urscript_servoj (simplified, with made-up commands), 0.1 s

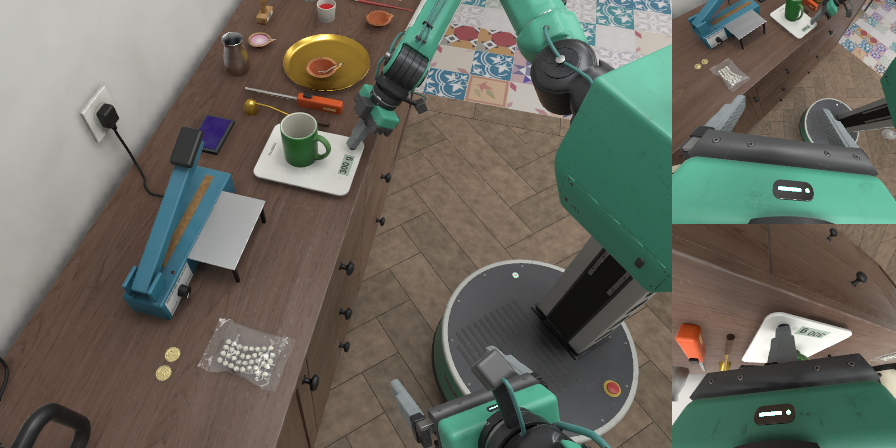R joints 55 112 -74 140 58 -48 55, 382 -483 34, 52 -9 -85, 15 99 -1, 0. L joints 84 33 -48 86 -65 93 -40, 606 102 317, -12 -72 -68, -99 17 -1, 110. Torso joints 551. Camera 803 200 890, -27 -49 -83, -87 49 0
right: servoj([0.9626, 1.9518, -1.2881, 2.4511, 1.0095, -0.8430, 0.9518])
right: rq_move(255)
left: servoj([1.4617, 0.5774, -0.8406, 1.4942, -1.1273, 1.6299, -0.6934])
left: rq_move(0)
set_torso([0.551])

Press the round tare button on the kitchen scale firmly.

right: servoj([0.9713, 1.9707, -1.2420, 2.4571, 1.0728, -0.8636, 0.9176])
right: rq_move(162)
left: servoj([1.4632, 0.5779, -0.8397, 1.4955, -1.1262, 1.6306, -0.6915])
